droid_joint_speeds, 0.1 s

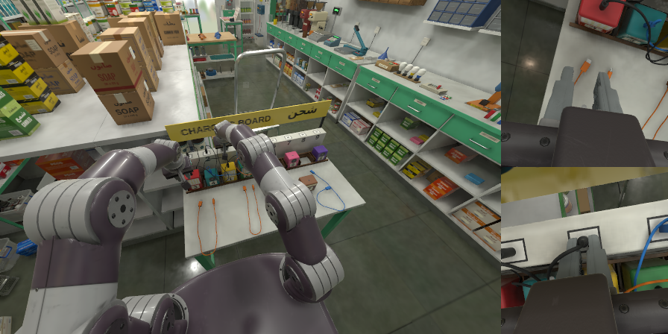R joints -12 49 18 49 -11 34 18, 701 -80 177, 51 0 -86, 1 -100 1, 11. L joints -12 -5 54 73 -11 38 27, 509 119 234, 36 4 -93, 12 -99 0, 26. Torso joints 698. Base. Camera 17 -22 772, 64 -19 -74, -29 -96 0

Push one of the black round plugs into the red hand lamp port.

[0.00, 0.04, 0.01, -0.01, -0.01, -0.03, 0.01, 1.00, 0.00, 0.01, 0.00, -0.01, 0.00, 0.00, 0.00, 0.73, 0.000, 0.000, 0.000, 0.00]
